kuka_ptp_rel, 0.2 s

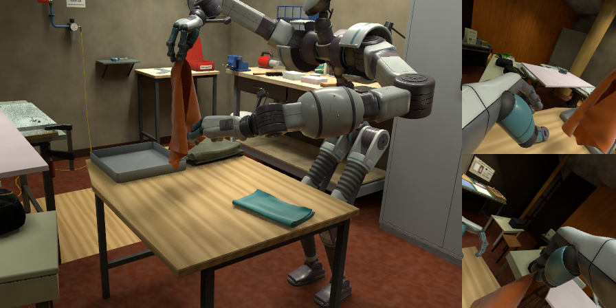R joints 152 36 -113 107 62 -44 62, 811 0 1212, 36 8 -93, 82 44 35, 0, tips 19 51 153, 31 61 155, 5 64 156. L joints 102 59 -82 83 144 -35 -10, 840 236 990, -11 -81 -57, -96 23 -14, 40, tips 21 -27 153, 30 -88 155, 6 -88 154. Torso joints 421. Base. Camera 1519 1389 1372, -53 -79 -31, -83 55 3

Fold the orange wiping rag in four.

R: PTP_REL {A1 -1.52, A2 0.21, A3 2.25, A4 -0.53, A5 1.37, A6 -1.13, A7 -6.90}
L: PTP_REL {A1 -0.04, A2 -0.06, A3 -0.03, A4 -0.05, A5 -0.01, A6 0.02, A7 -0.02}
L: GRIP(40.3)
